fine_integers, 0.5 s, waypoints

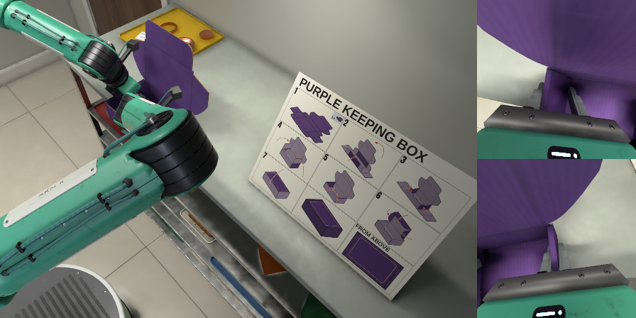R 649 -56 25, 59 2 -80, 3 -100 0, 9. L 640 137 37, 41 10 -91, 4 -100 -9, 48. Base. Camera 267 -668 802, 43 45 -78, 72 -69 0
64936,-5619,2532,-29740,-450,-9787,927,64027,13708,3717,-29750,-341,-6457,4797,0,0,0

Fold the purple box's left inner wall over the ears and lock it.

65142,-5737,1632,-29612,-396,-10221,777,63998,14599,3419,-29261,-165,-6623,3469,-3,-7,-1
